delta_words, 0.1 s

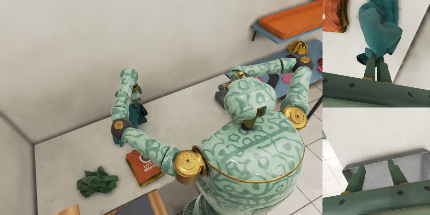R 353 922 831, 0 100 0, -41 0 91, 50. L -202 870 796, 0 100 1, -42 -1 91, 6. Base. Camera 1914, -5 75 66, 100 6 0

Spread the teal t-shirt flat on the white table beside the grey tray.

L right 1 up 2 open 1 B500500500
